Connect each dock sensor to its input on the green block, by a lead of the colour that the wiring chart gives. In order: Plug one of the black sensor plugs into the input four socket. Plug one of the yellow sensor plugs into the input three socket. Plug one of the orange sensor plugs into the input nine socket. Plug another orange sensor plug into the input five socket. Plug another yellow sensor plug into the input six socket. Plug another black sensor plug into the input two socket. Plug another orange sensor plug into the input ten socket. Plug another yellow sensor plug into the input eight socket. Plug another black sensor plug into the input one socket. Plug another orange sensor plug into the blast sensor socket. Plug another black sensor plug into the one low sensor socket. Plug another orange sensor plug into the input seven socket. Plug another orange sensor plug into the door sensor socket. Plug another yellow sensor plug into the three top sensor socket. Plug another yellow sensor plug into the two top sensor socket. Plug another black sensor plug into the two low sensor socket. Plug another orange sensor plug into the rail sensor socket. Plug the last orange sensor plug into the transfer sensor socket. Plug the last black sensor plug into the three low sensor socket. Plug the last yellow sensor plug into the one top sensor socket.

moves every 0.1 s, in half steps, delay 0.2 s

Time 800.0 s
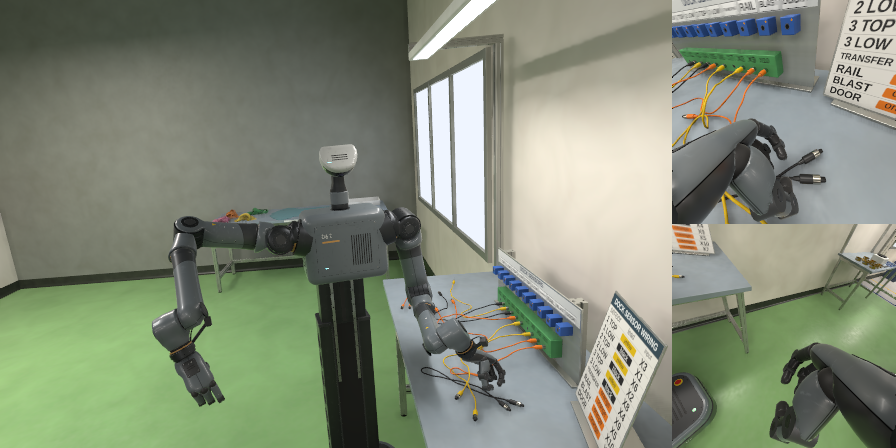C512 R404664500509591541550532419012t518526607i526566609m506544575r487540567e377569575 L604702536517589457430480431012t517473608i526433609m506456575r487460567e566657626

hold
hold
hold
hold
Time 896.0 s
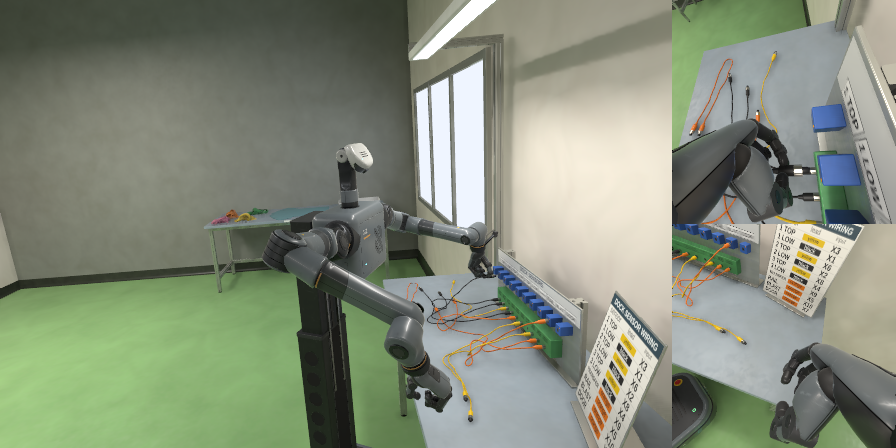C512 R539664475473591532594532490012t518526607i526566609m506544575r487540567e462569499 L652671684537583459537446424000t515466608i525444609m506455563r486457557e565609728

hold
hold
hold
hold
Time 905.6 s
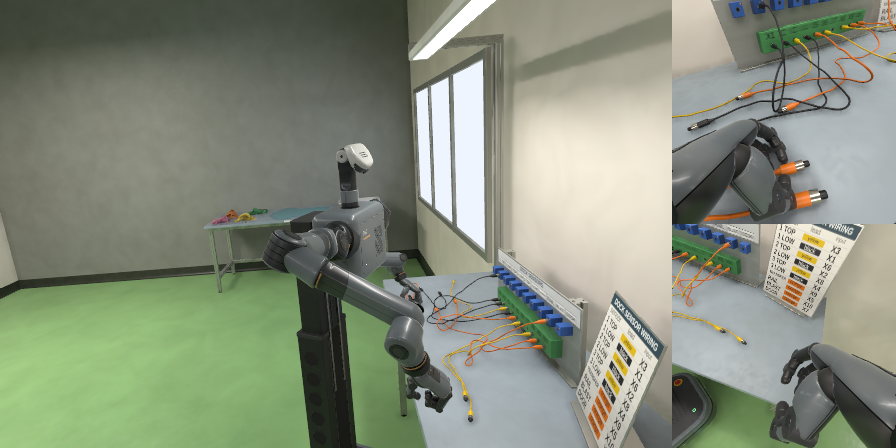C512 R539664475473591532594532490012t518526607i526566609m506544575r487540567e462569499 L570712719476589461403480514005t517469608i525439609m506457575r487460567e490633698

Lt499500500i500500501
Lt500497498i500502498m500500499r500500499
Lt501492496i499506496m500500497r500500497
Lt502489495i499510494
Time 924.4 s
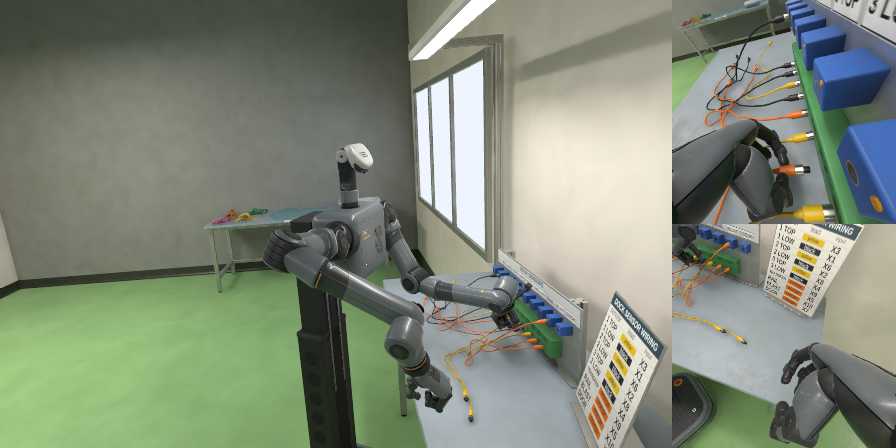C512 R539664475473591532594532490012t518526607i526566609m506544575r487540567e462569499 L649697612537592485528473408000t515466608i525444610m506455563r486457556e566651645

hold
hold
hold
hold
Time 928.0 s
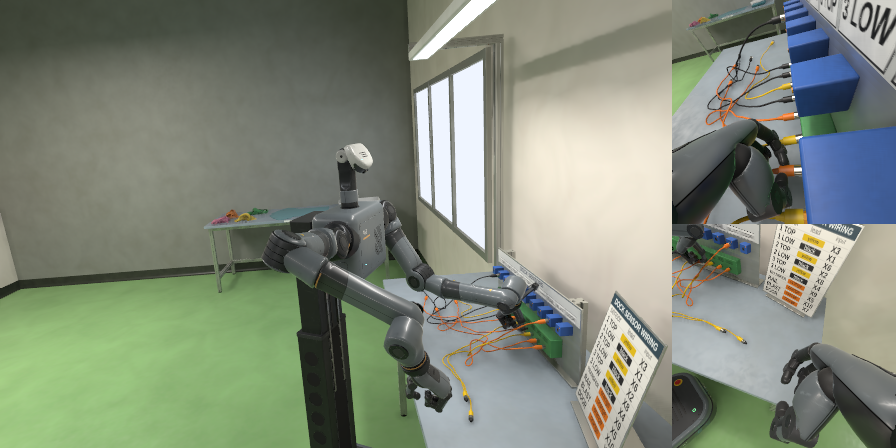C512 R538664475473591532594532490012t518526607i526566609m506544575r487540567e462569499 L654697612536592487533474409000t514466607i525444609m506455564r486457556e571647642

hold
hold
hold
hold
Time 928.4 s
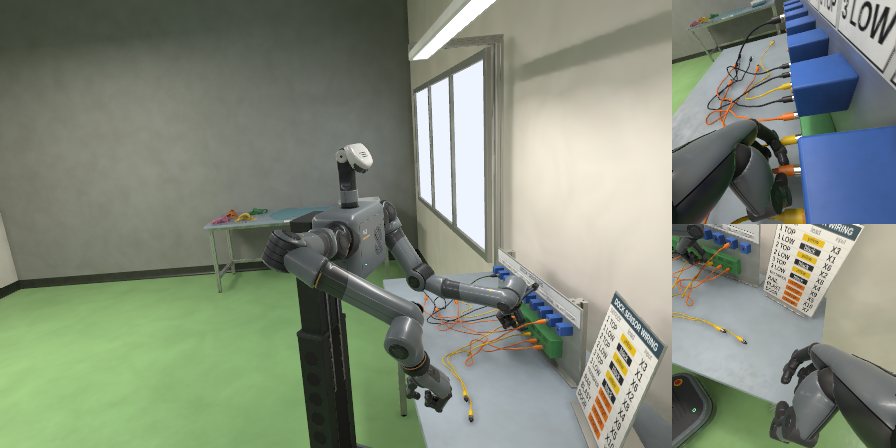C512 R538664475473591532594532490012t518526607i526566609m506544575r487540567e462569499 L654697612536592487533474409000t514466607i525444609m506455564r486457556e571647642

hold
hold
hold
hold
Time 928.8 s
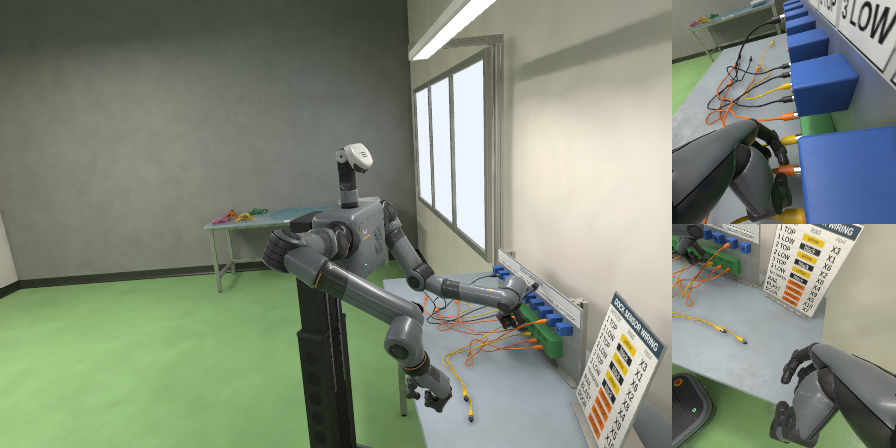C512 R538664475473591532594532490012t518526607i526566609m506544575r487540567e462569499 L654697612536592487533474409000t514466607i525444609m506455564r486457556e571647642

hold
hold
hold
hold
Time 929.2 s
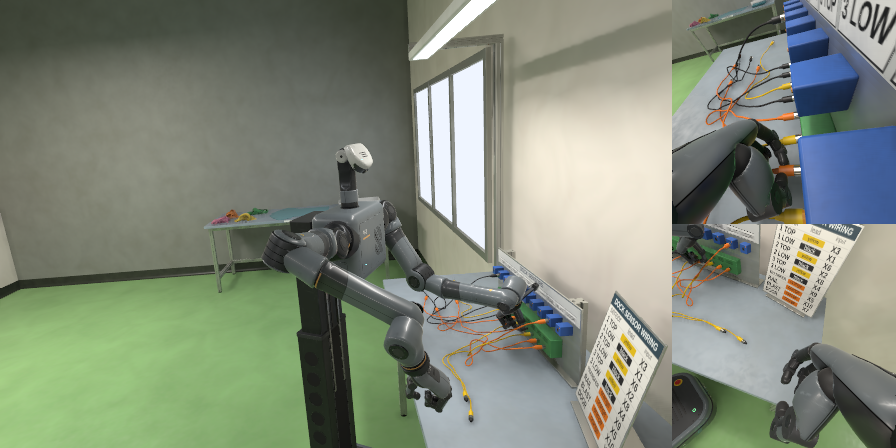C512 R538664475473591532594532490012t518526607i526566609m506544575r487540567e462569499 L654697612536592487533474409000t514466607i525444609m506455564r486457556e571647642

L503498496499500494500t506485493i499515490
L504498496499500489500t507479488i499520485
L506496495500500487500t507478487i499521484
L512494492499500485500
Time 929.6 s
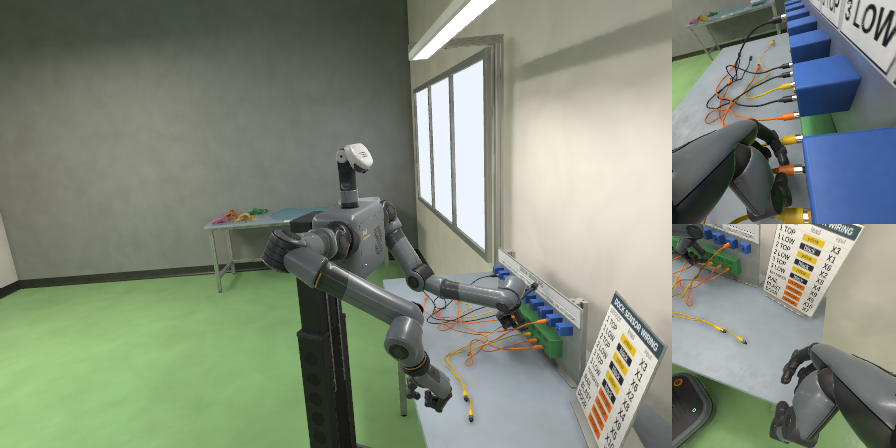C512 R538664475473591532594532490012t518526607i526566609m506544575r487540567e462569499 L654697612538591486532473409000t514465607i525444610m506455564r486457556e571648642

L515494490498502483500t507478487i498522484
L520494490500502482500
L520494490
L518492491499502494500
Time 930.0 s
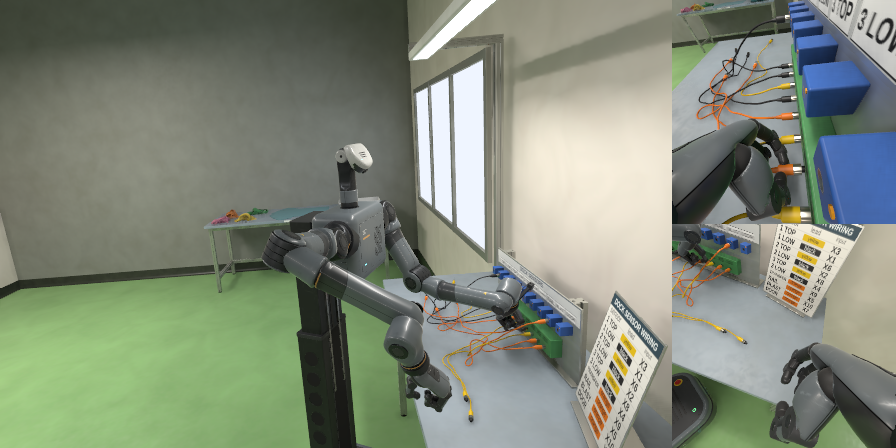C512 R538664475473591532594532490012t518526607i526566609m506544575r487540567e462569499 L655697612547587486530470409000t513464607i525443610m506455564r486457556e569649644

L518492491
Lt508479487i498524482
hold
hold
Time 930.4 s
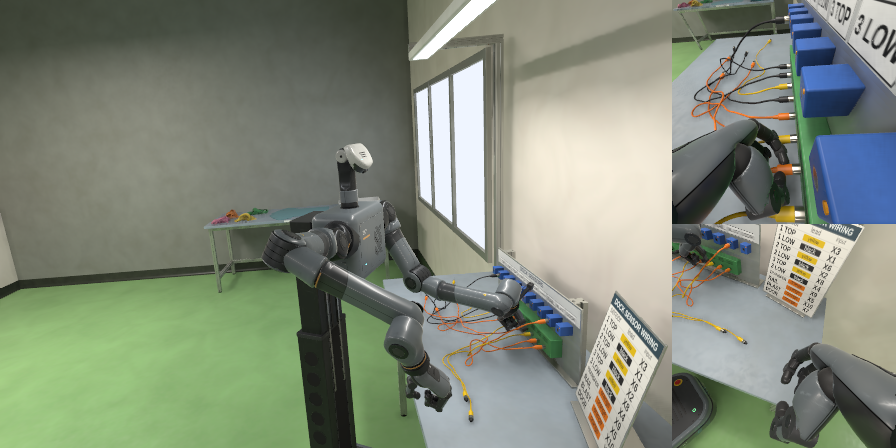C512 R538664475473591532594532490012t518526607i526566609m506544575r487540567e462569499 L657697612549586487529469409000t512463607i525443611m506455564r486457556e569649644

hold
hold
hold
hold
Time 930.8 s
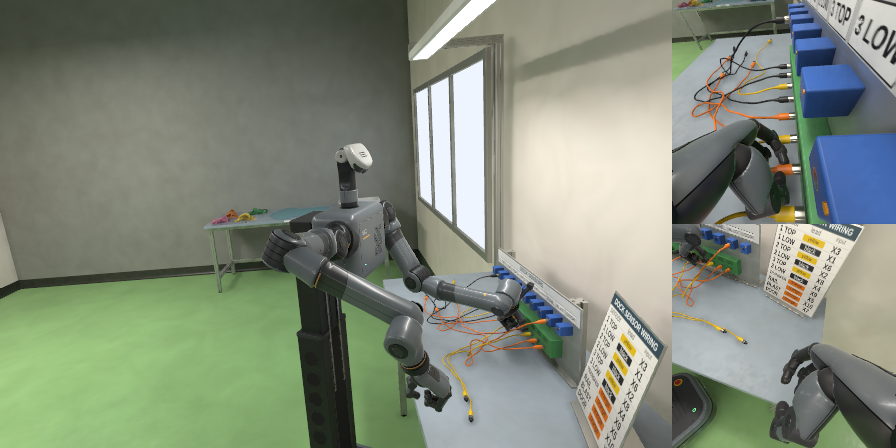C512 R538664475473591532594532490012t518526607i526566609m506544575r487540567e462569499 L657697612549586487529469410000t512463607i525443611m506455564r486457556e569649644

hold
hold
hold
hold
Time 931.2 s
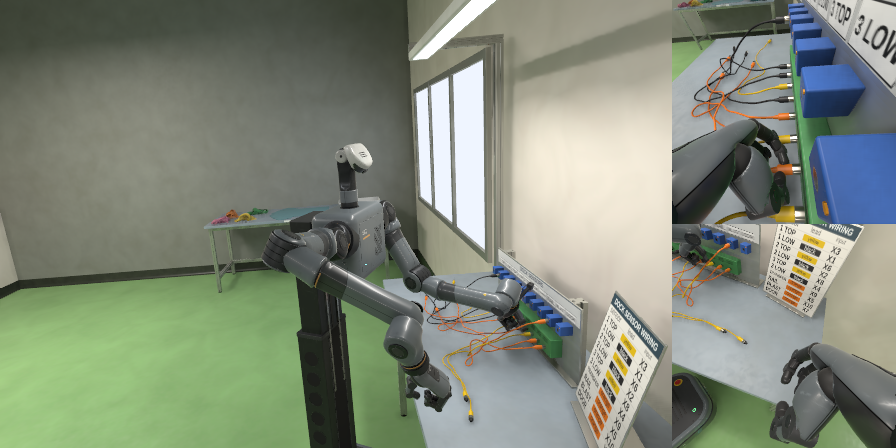C512 R538664475473591532594532490012t518526607i526566609m506544575r487540567e462569499 L657697612549586487529469410000t512463607i525443611m506455564r486457556e569649644

hold
hold
hold
hold
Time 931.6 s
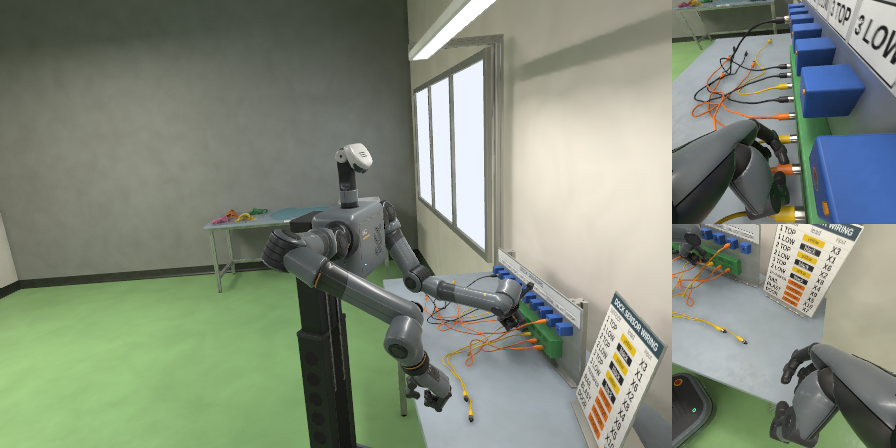C512 R538664475473591532594532490012t518526607i526566609m506544575r487540567e462569499 L657697612549586487529469410000t512463607i525443611m506455564r486457556e569649644

hold
hold
hold
hold
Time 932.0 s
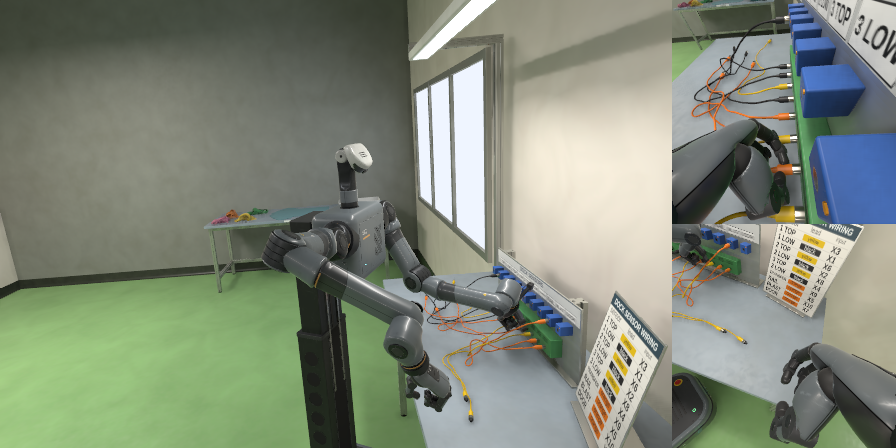C512 R538664475473591532594532490012t518526607i526566609m506544575r487540567e462569499 L657697612549586487529469410000t512463607i525443611m506455564r486457556e569649644

hold
hold
hold
hold
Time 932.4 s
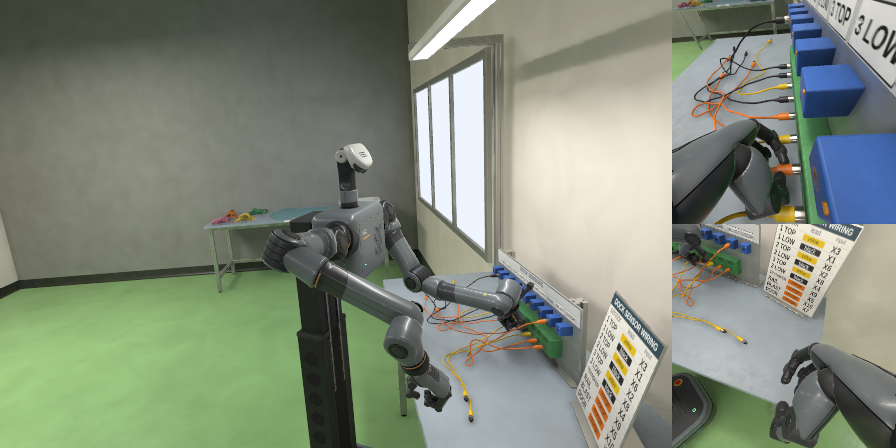C512 R538664475473591532594532490012t518526607i526566609m506544575r487540567e462569499 L657697612549586487529469410000t512463607i525443611m506455564r486457556e569649644

hold
hold
hold
hold
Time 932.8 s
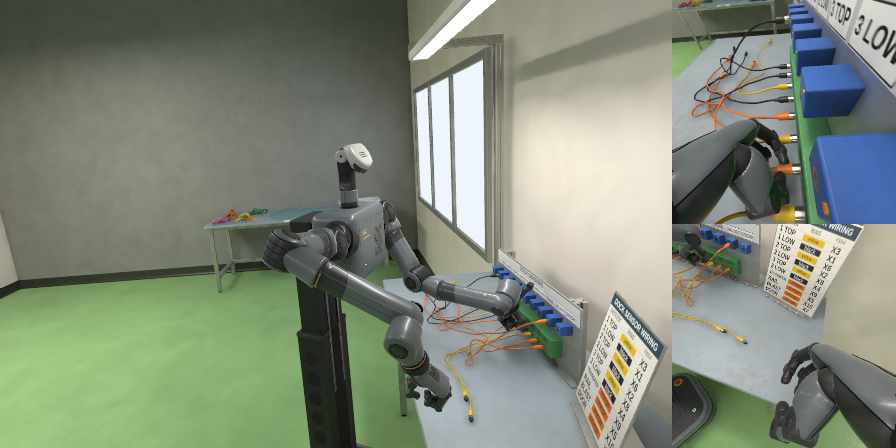C512 R538664475473591532594532490012t518526607i526566609m506544575r487540567e462569499 L657697612549586487529469410000t512463607i525443611m506455564r486457556e569649644

hold
hold
hold
hold
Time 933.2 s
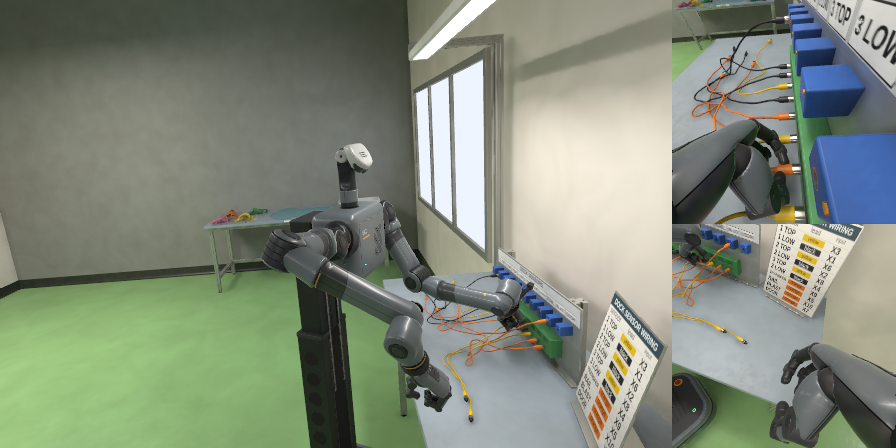C512 R538664475473591532594532490012t518526607i526566609m506544575r487540567e462569499 L657697612549586487529469410000t512463607i525443611m506455564r486457556e569649644

hold
hold
hold
hold
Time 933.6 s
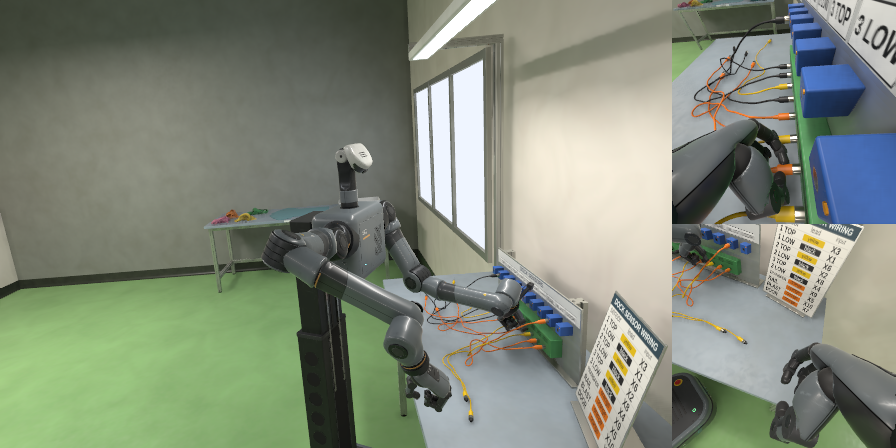C512 R538664475473591532594532490012t518526607i526566609m506544575r487540567e462569499 L657697612549586487529469410000t512463607i525443611m506455564r486457556e569649644

hold
hold
hold
hold
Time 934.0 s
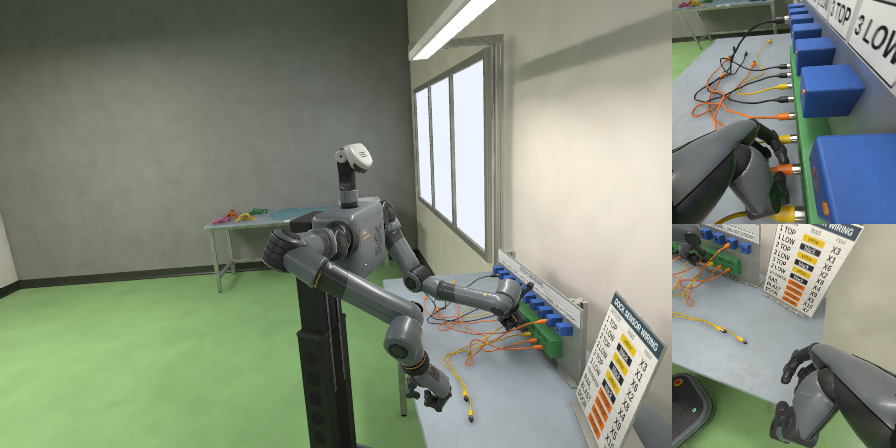C512 R538664475473591532594532490012t518526607i526566609m506544575r487540567e462569499 L657697612549586487529469410000t512463607i525443611m506455564r486457556e569649644

hold
hold
hold
hold
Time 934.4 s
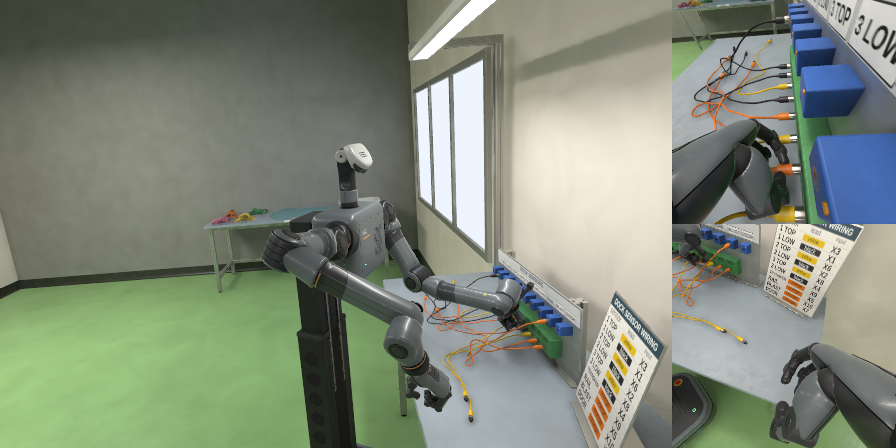C512 R538664475473591532594532490012t518526607i526566609m506544575r487540567e462569499 L657697612549586487529469410000t512463607i525443611m506455564r486457556e569649644

hold
hold
hold
L504498496
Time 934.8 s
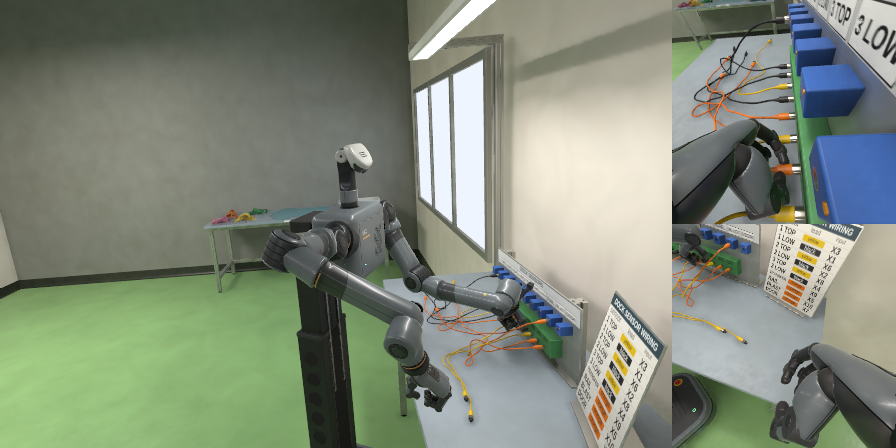C512 R538664475473591532594532490012t518526607i526566609m506544575r487540567e462569499 L657697612549586487529469410000t512463607i525443611m506455564r486457556e569649644

L500500500t507487493i499516488m500501503r500501503
L500500500t505501498i500501495m500502507r500503506
L497498499t503509501i501492498m500500507r500503507
R501500502 L487492502t503511502i501491499m500500506r500501507
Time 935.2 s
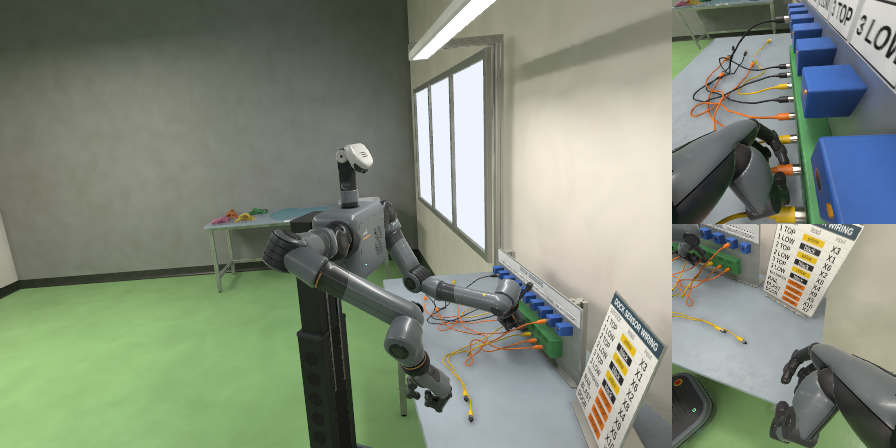C512 R538664475473591532594532490012t518526607i526566609m506544575r487540567e462569499 L657697612550586486529469409000t513464607i525443610m506456566r487458558e568650644

L474482506t502509501i501491500m500500505r500499507
R501498502 L465468506500504500500t501503500i500496501r500499504
L462454504502510499500i500500501r500500501e473516523
L461456502502524499500i500501500r500500499e472518537
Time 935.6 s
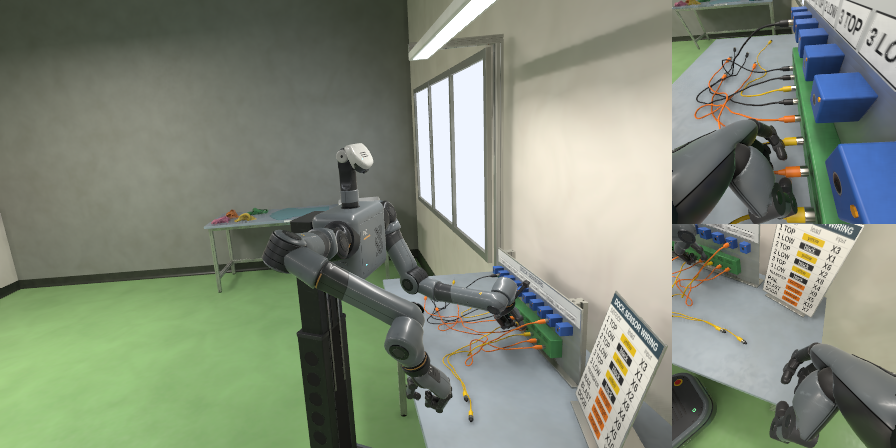C512 R539664475473591532594532490012t518526607i526566609m506544575r487540567e462569499 L653694612550585486527468409013t517474608i526433609m506457574r487460567e565651646

L463462503500540500500
L462462506503554501500
L458458510503562501500
L455462523502564499500e472510595
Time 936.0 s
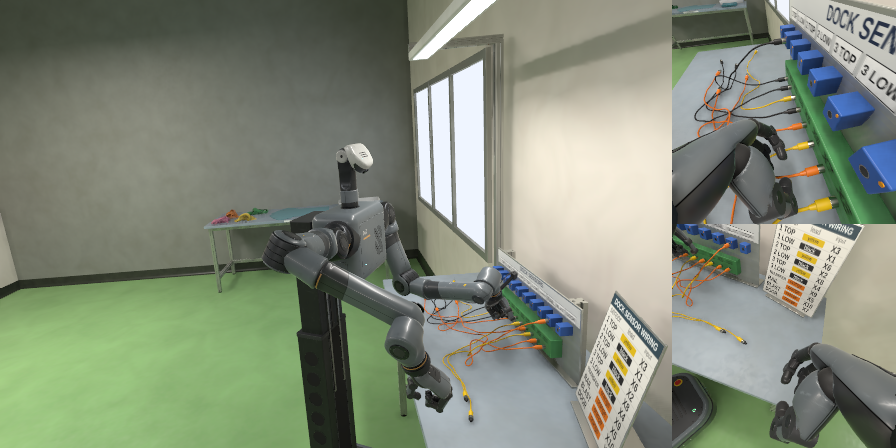C512 R539664475473591532594532490012t518526607i526566609m506544575r487540567e462569499 L645685612546585475506469405012t517474608i526434609m506457575r487460567e559655653

R497500499 L457468535502564499500e475500611
L461476547503566501500e468492615
L465482556501566502500e462482616
L470488560500566500500
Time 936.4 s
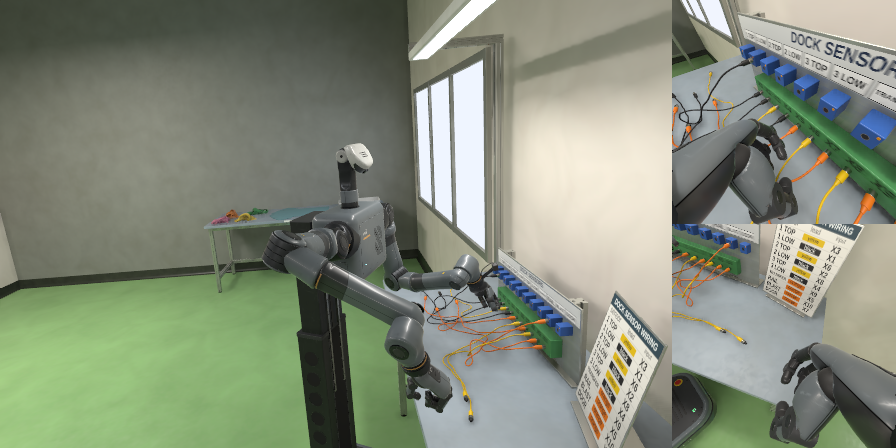C512 R539664475473591532594532490012t518526607i526566609m506544575r487540567e462569499 L635677617529586458461471413012t517474608i526434609m506457575r487460567e552657673

L473490563502566499500
L476492564502566499500
L475492562502566499500
L476494564501566497500e469432594
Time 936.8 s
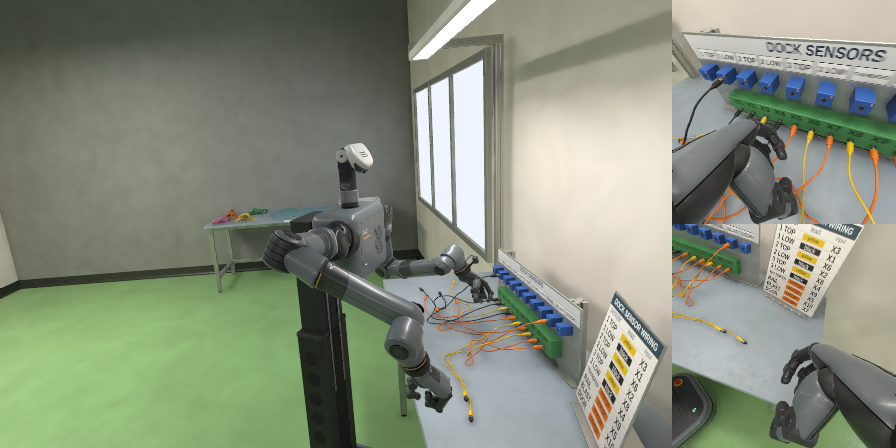C512 R539664475473591532594532490012t518526607i526566609m506544575r487540567e462569499 L627675630505586450424471442012t517474608i526434609m506457575r487460567e543651697

L478496563501566497500
L480496562502564499500
L480496562500564500500
L480498562500566500500
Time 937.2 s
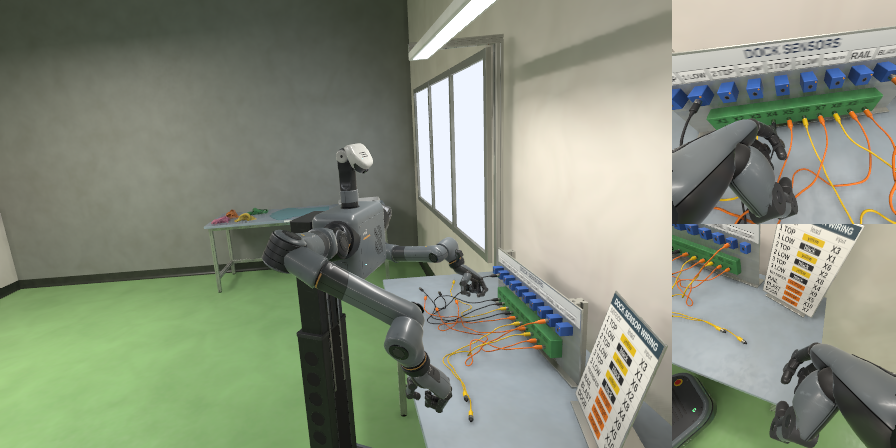C512 R539664475473591532594532490012t518526607i526566609m506544575r487540567e462570499 L621673644482587454405473486012t517474608i526434609m506457575r487460567e536637717

L478498563501566497500
L480498562499566498500
L480500562500566500500
L480500562500566500500
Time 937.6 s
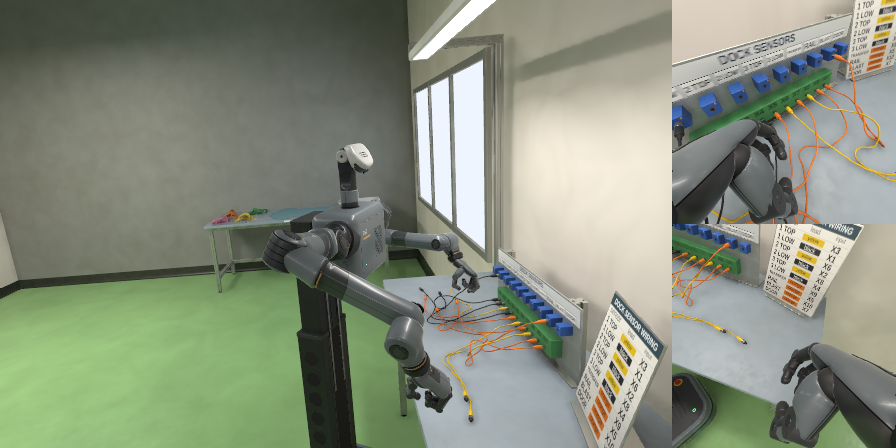C512 R539664475473591532594532490012t518526607i526566609m506544575r487540567e462569499 L616673658463587468409474533012t517474608i526434609m506457575r487460567e535622729

L480500562500566500500
L480500562500566500500
L477502561500566500500
L475504562500566500500
